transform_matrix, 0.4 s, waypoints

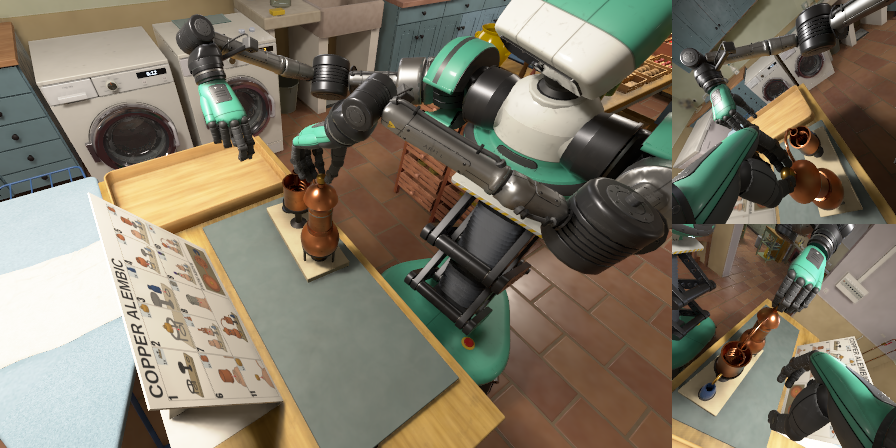R 541 -413 251, -1 2 -100, 17 99 2, 40, tips 15 20 124, 24 74 126, 7 74 125, -10 40 66, -22 39 60. L 475 -211 274, 1 0 -100, 0 100 0, 11, tips 15 -34 124, 21 -60 125, 4 -61 125, -13 -55 122, -28 -57 109. Camera 818 180 694, -48 -49 -73, -75 66 5
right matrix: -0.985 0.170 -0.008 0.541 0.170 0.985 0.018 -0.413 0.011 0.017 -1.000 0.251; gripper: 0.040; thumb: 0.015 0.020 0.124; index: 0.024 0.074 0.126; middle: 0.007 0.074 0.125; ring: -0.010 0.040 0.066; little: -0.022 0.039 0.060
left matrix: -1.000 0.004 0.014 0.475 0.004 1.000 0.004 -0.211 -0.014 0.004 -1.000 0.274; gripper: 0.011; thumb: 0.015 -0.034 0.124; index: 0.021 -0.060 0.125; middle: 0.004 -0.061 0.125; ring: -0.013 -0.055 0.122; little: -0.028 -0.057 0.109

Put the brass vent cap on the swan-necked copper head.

right matrix: -0.985 0.170 -0.008 0.541 0.170 0.985 0.018 -0.413 0.011 0.016 -1.000 0.251; little: -0.021 0.039 0.060
left matrix: -0.999 0.004 0.038 0.474 0.004 1.000 -0.003 -0.210 -0.039 -0.003 -0.999 0.271; gripper: 0.000; thumb: 0.016 -0.043 0.121; index: 0.021 -0.055 0.124; middle: 0.005 -0.056 0.123; ring: -0.013 -0.056 0.122
